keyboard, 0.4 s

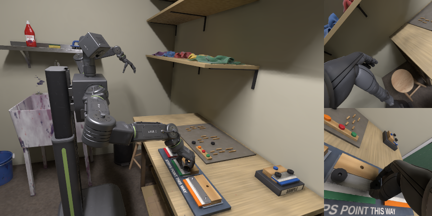R 142 503 678, 1 100 0, 100 -1 -7, 16, tips 13 20 104, 13 60 105, 5 38 58, -8 35 52, -18 34 47. L -277 187 1529, 0 100 0, -92 0 -40, 81, tips 13 10 103, 18 -89 104, 3 -90 105, -11 -90 102, -24 -88 86. Base. Camera 559, 2 31 95, 100 -6 0

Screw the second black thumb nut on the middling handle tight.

R> x12 thumb -14 9 0 index 14 -10 0
